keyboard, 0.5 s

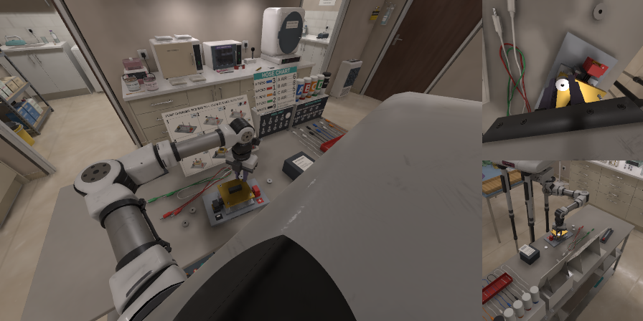R 2 505 425, 0 100 0, 89 0 -46, 22. Base. Camera 594, 0 69 72, 100 0 0

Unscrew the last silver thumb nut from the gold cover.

> q64 x10
